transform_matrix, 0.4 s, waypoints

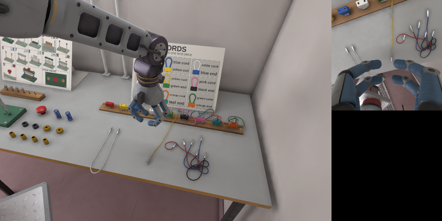R 785 158 163, -5 -3 -100, 56 -83 0, 23, tips 18 -17 131, 18 21 131, -18 18 130, -18 -17 131. Camera 601 -259 622, 38 63 -67, 87 -49 3
matrix: 0.824 0.564 -0.050 0.785 0.563 -0.825 -0.033 0.158 -0.060 -0.001 -0.998 0.163; gripper: 0.023; thumb: 0.018 -0.017 0.131; index: 0.018 0.021 0.131; middle: -0.018 0.018 0.130; ring: -0.018 -0.017 0.131

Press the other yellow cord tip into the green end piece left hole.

matrix: 0.824 0.564 -0.050 0.784 0.563 -0.826 -0.033 0.154 -0.060 -0.001 -0.998 0.153; gripper: 0.019; index: 0.018 0.017 0.131; ring: -0.018 -0.018 0.131
